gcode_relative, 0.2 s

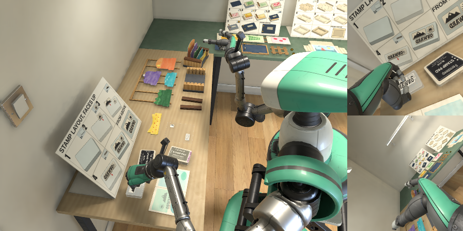R 492 -367 387, 94 -34 -1, -34 -94 -2, 96, tips 15 -12 123, 23 106 124, 6 106 125, -10 40 66, -21 39 60. L 581 225 39, 7 -6 -100, -96 -26 -6, 5, tips 18 -32 107, 18 -60 108, 6 -46 63, -10 -42 56, -22 -42 51. Base. Camera 262 630 878, 28 -66 -70, -92 -39 0

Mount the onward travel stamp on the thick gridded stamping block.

T2 G91 G1 X0.0 Y1.7 Z-9.1 A-0.2 B-0.4 C-0.1 S0.0
